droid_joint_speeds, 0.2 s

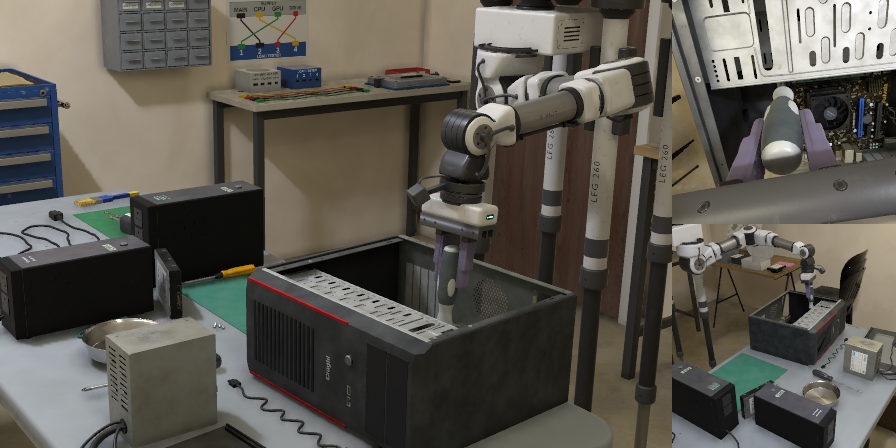R joints -76 103 98 89 77 77 -15, 736 302 227, 10 -1 -100, 8 -100 1, 31. Torso joints 674. Base. Camera 1837 1256 731, -64 -71 -28, -75 67 1

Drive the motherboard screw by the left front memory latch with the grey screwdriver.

[-0.01, -0.11, -0.12, -0.07, 0.06, 0.14, 2.23, 0.80, 0.000, 0.000, 0.000, 0.00]
